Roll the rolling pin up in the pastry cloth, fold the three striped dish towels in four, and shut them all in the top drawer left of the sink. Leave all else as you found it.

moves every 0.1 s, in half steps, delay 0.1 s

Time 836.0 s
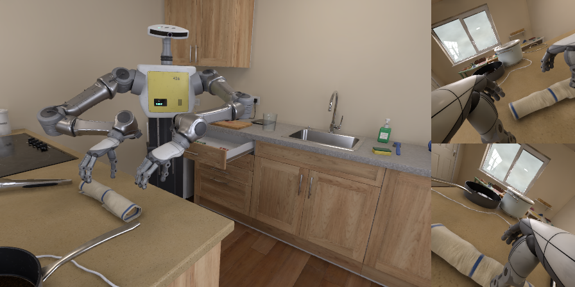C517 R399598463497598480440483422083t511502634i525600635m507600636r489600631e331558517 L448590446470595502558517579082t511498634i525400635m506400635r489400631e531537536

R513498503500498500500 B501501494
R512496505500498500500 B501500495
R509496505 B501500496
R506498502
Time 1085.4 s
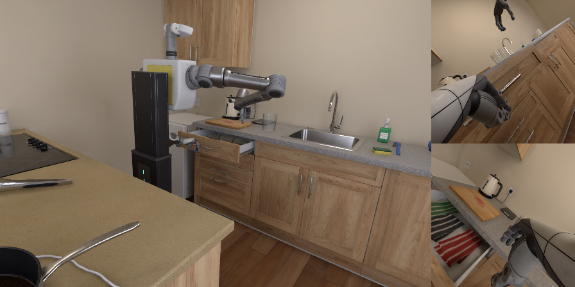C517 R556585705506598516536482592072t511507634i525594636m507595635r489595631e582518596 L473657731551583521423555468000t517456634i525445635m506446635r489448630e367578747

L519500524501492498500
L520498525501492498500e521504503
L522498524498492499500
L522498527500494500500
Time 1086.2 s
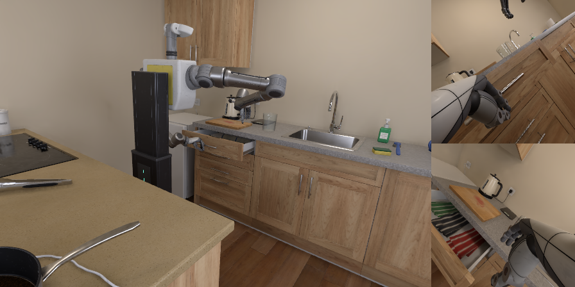C517 R556585705506598516536482592072t511507634i525594636m507595635r489595631e582518596 L482657741549583527427556461000t517456634i525445635m506446635r489449630e373580746

L522498527499494502500
L522498527499494502500e523500507
L522498527500494500500
L520498525500494500500
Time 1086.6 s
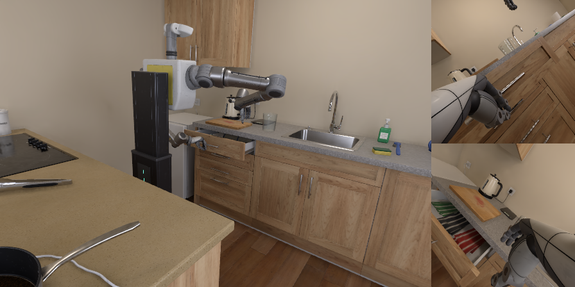C517 R556585705506598516536482592072t511507634i525594636m507595635r489595631e582518596 L486657747548583529429556457000t517456634i525445635m506446635r489449630e376581746

L522498524500494500500
L520498525500494500500
L520498525500494500500
L522498527500494500500
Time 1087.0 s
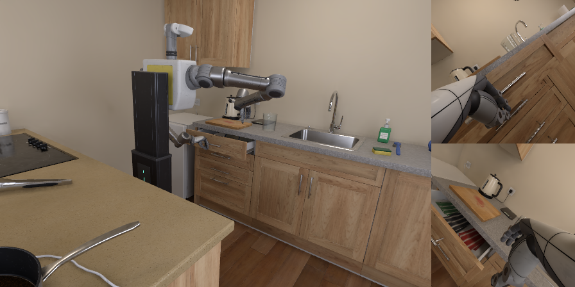C517 R556585705506598516536482592072t511507634i525594636m507595635r489595631e582518596 L490657752546583532431556454000t517456634i525445635m506447635r489449630e380582746

L522498527500494500500
L520498525e526498507
L520498525500496500500e526496509
L520498525
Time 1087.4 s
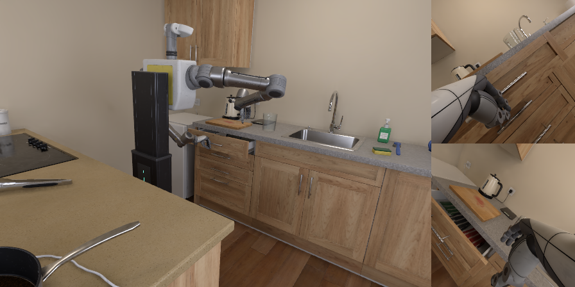C517 R556585705506598516536482592072t511507634i525594636m507595635r489595631e582518596 L495657757545583534433556451000t517456634i525445635m506447635r489448630e384583746

L520498525500496500500m500499500
L522498527
L522498527499498502500
L522498527499498502500
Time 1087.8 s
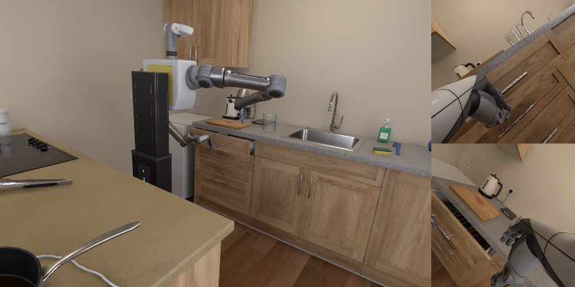C517 R556585705506598516536482592072t511507634i525594636m507595635r489595631e582518596 L499657762544582535435557449000t517456634i525445635m506448634r489447630e388583747

L520498525500498500500
L520498525500498500500
L520498523500498500500
L517498520500498500500
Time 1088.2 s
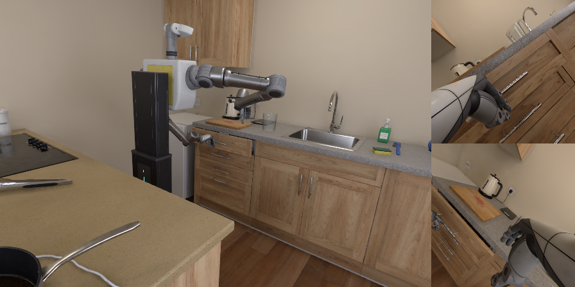C517 R556585705506598516536482592072t511507634i525594636m507595635r489595631e582518596 L503657768544583536436556448000t517456634i525445635m506447634r489447631e392583747

L516498519500498500500e524494505
L514496517499498502500
L513498516499498502500
L511498512
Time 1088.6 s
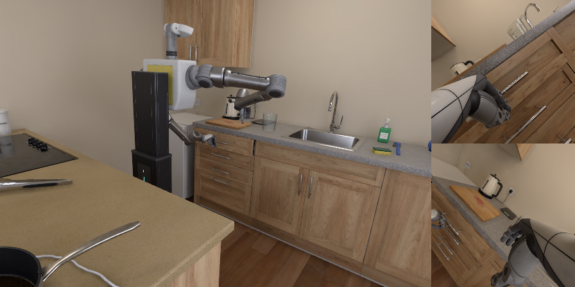C517 R556585705506598516536482592072t511507634i525594636m507595635r489595631e582518596 L507657772543583536437556447000t517456634i525445635m506448634r489446631e396582748

L509498511
L509498511500500500500
L508498509
hold
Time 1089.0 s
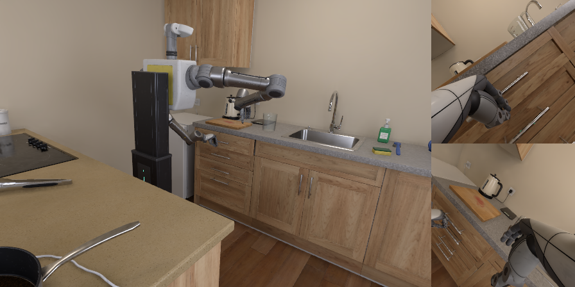C517 R556585705506598516536482592072t511507634i525594636m507595635r489595631e582518596 L509657775543583537437556446000t517456634i525445635m506448634r489446631e399582748

hold
hold
L503498503
L505498507500498500500
L506498508
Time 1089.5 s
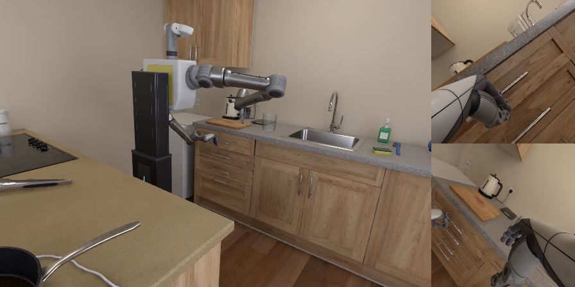C517 R556585705506598516536482592072t511507634i525594636m507595635r489595631e582518596 L509657775543583537437556446000t517456634i525445635m506448634r489446631e399582748

L506498508
L506498508
L506498508
L506498508
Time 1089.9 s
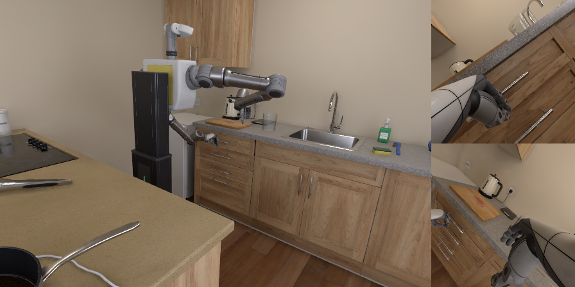C517 R556585705506598516536482592072t511507634i525594636m507595635r489595631e582518596 L511657777542583537438556446000t517456634i525445635m506448634r489446631e401582747

L506498508
L506498508
L506498505500498500500
L505498504
